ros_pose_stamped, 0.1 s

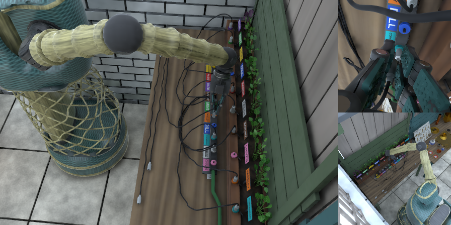R 798 -317 141, -8 -41 -91, 99 -16 -1, 13. Base. Camera 649 -1117 1246, -3 57 -82, 100 6 0
pose: {position: {x: 0.7980, y: -0.3166, z: 0.1413}, orientation: {x: 0.742, y: 0.635, z: -0.169, w: 0.135}}
gripper: {position: 0.0125}
base: {forward: 0.0000, left: 0.0000, turn_left: 0.000}

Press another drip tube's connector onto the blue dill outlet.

pose: {position: {x: 0.7979, y: -0.3167, z: 0.1222}, orientation: {x: 0.708, y: 0.672, z: -0.160, w: 0.149}}
gripper: {position: 0.0003}
